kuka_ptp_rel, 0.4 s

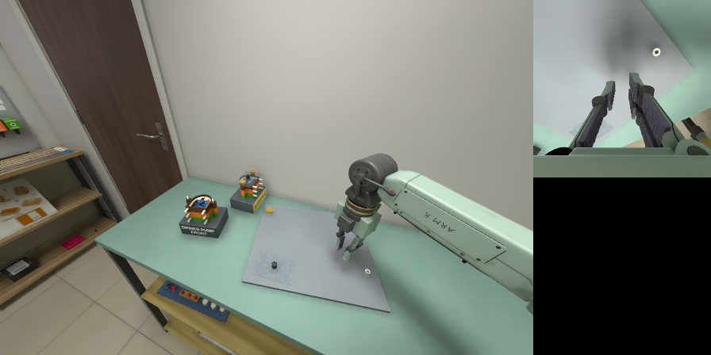R joints 69 103 -73 119 -70 98 91, 622 -48 887, 0 1 -100, -61 -79 -1, 21. Torso joints 561. Base. Camera 240 33 1314, 79 32 -52, 37 -93 0

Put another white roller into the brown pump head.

PTP_REL {A1 7.50, A2 -2.88, A3 -3.52, A4 -0.87, A5 -4.32, A6 -1.19, A7 -9.56}
SET_torso({t1 -1.0})
